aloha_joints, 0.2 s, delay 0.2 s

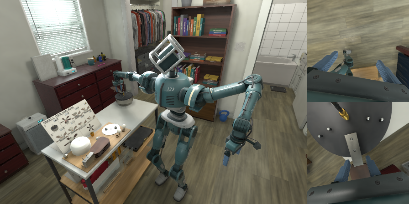R joints 112 112 -109 22 -95 83 -169, -55 -821 118, -1 0 -100, 99 -17 -1, 44. L joints 46 128 -63 120 109 -69 75, 210 528 231, 1 -1 -100, 99 -16 1, 110. Torso joints 432. Base. Camera 896 642 906, -63 -60 -49, -68 73 -4
[0.802, 2.240, -1.097, 2.089, 1.901, -1.205, 1.308, 1.00, 1.951, 1.959, -1.905, 0.387, -1.655, 1.449, -2.943, 0.40, 0.432, 0.000, 0.000, 0.000]

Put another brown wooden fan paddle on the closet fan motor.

[0.802, 2.240, -1.097, 2.089, 1.901, -1.206, 1.309, 1.00, 1.569, 1.989, -1.541, 0.502, -1.609, 1.587, -2.889, 0.40, 0.432, 0.000, 0.000, 0.000]
